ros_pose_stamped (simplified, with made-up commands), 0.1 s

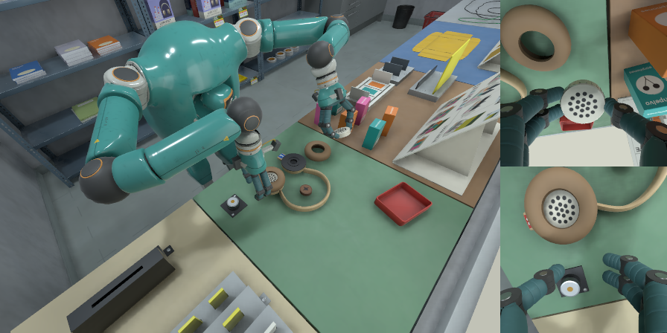R 473 -129 78, 1 0 -100, 98 -20 1, 44, tips 0 -31 145, 12 30 146, -12 30 147. L 526 206 98, 51 -4 -86, 25 96 10, 43, tips 0 31 145, 12 -30 146, -12 -29 146. Base. Camera 775 -363 578, -54 41 -74, 68 73 -10
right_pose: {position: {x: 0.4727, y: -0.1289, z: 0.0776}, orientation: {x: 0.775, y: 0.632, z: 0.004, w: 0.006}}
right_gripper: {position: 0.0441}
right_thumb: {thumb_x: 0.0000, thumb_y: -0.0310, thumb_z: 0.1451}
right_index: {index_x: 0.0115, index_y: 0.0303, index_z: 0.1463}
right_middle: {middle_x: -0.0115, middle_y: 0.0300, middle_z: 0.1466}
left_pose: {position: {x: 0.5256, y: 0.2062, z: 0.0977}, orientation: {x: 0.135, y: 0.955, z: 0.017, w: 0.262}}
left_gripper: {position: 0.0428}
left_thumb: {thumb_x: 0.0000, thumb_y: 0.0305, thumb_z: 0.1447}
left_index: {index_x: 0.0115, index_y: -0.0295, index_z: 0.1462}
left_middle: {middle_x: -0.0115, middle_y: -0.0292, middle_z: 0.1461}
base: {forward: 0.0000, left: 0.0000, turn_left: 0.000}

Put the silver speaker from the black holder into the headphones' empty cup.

right_pose: {position: {x: 0.4448, y: -0.1697, z: 0.0676}, orientation: {x: 0.775, y: 0.632, z: 0.000, w: 0.004}}
right_gripper: {position: 0.0473}
right_thumb: {thumb_x: 0.0000, thumb_y: -0.0326, thumb_z: 0.1451}
right_index: {index_x: 0.0115, index_y: 0.0319, index_z: 0.1463}
right_middle: {middle_x: -0.0115, middle_y: 0.0316, middle_z: 0.1466}
left_pose: {position: {x: 0.5255, y: 0.2060, z: 0.0975}, orientation: {x: 0.135, y: 0.955, z: 0.017, w: 0.262}}
left_gripper: {position: 0.0279}
left_thumb: {thumb_x: 0.0000, thumb_y: -0.0060, thumb_z: 0.1289}
left_index: {index_x: 0.0115, index_y: -0.0011, index_z: 0.1364}
left_middle: {middle_x: -0.0115, middle_y: -0.0003, middle_z: 0.1352}
